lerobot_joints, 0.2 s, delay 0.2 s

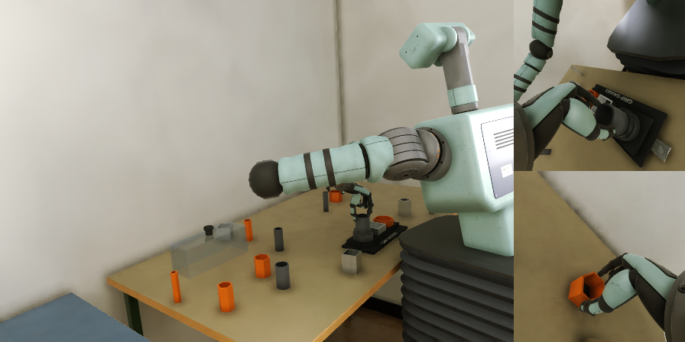R joints 71 36 -42 55 69 -66 35, 728 -204 45, 0 1 -100, 98 18 0, 37, tips 12 6 105, 13 73 105, 5 37 62. L joints 69 68 -65 135 106 -60 -4, 338 86 94, -1 -1 -100, 12 99 -1, 25, tips 13 -13 104, 13 -64 106, 5 -38 53. Torso joints 177. Base. Camera -455 1009 507, 81 -56 -20, -58 -81 -8
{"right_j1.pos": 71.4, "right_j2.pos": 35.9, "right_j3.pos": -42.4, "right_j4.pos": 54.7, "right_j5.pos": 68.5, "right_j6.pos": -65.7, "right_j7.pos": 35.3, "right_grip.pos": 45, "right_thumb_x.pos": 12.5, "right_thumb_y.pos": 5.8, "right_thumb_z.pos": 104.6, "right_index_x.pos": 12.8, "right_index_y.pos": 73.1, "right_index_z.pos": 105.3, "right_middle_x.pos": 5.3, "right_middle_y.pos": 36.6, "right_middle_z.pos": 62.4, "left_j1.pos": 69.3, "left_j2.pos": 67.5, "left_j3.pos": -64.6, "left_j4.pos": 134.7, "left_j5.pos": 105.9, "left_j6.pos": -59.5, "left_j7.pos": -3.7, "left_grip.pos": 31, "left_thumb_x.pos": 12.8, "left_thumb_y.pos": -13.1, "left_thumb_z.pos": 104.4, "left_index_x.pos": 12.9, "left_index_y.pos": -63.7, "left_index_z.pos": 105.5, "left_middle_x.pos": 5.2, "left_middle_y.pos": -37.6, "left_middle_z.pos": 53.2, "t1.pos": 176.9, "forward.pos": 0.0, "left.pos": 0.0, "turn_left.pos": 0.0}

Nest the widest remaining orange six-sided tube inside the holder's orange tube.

{"right_j1.pos": 71.3, "right_j2.pos": 35.9, "right_j3.pos": -42.4, "right_j4.pos": 54.8, "right_j5.pos": 68.4, "right_j6.pos": -65.6, "right_j7.pos": 35.3, "right_grip.pos": 32, "right_thumb_x.pos": 12.5, "right_thumb_y.pos": 12.6, "right_thumb_z.pos": 104.6, "right_index_x.pos": 12.8, "right_index_y.pos": 64.3, "right_index_z.pos": 105.3, "right_middle_x.pos": 5.4, "right_middle_y.pos": 36.8, "right_middle_z.pos": 62.6, "left_j1.pos": 64.9, "left_j2.pos": 66.0, "left_j3.pos": -66.0, "left_j4.pos": 133.5, "left_j5.pos": 100.3, "left_j6.pos": -57.3, "left_j7.pos": -5.8, "left_grip.pos": 12, "left_thumb_x.pos": 13.9, "left_thumb_y.pos": -26.4, "left_thumb_z.pos": 102.5, "left_index_x.pos": 14.1, "left_index_y.pos": -50.9, "left_index_z.pos": 103.4, "left_middle_x.pos": 5.2, "left_middle_y.pos": -37.7, "left_middle_z.pos": 53.2, "t1.pos": 176.9, "forward.pos": 0.0, "left.pos": 0.0, "turn_left.pos": 0.0}
